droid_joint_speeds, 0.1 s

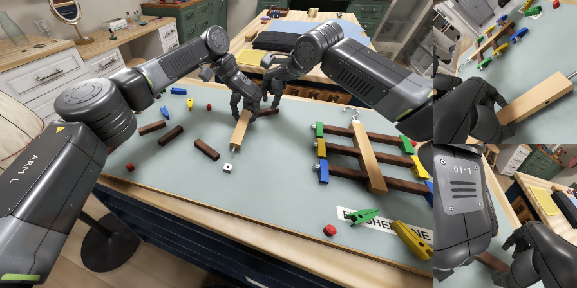R joints 101 23 -77 67 73 -69 21, 681 -83 68, 0 0 -100, 91 41 0, 25, tips 15 19 125, 15 74 126, 6 44 74, -10 40 66, -21 39 60. L joints 104 9 -86 44 123 -80 -65, 608 -7 48, 0 0 -100, 17 99 0, 14, tips 15 -26 124, 15 -66 125, 7 -45 63, -10 -43 56, -22 -41 51. Torso joints 187. Base. Camera 160 12 390, 69 11 -72, 14 -99 -2

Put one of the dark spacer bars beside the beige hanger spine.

[0.00, 0.00, 0.00, 0.00, 0.00, 0.00, 0.00, 0.74, 0.000, 0.000, 0.000, 0.000, 0.000, 0.000, 0.000, 0.000, 0.000, 0.000, 0.000, 0.000, 0.000, 0.000, 0.000, -0.06, 0.01, 0.01, 0.03, -0.04, 0.05, -0.02, 1.00, 0.000, 0.000, 0.000, 0.000, 0.000, 0.000, 0.000, 0.000, 0.000, 0.000, 0.000, 0.000, 0.000, 0.000, 0.000, 0.000, 0.000, 0.000, 0.00]
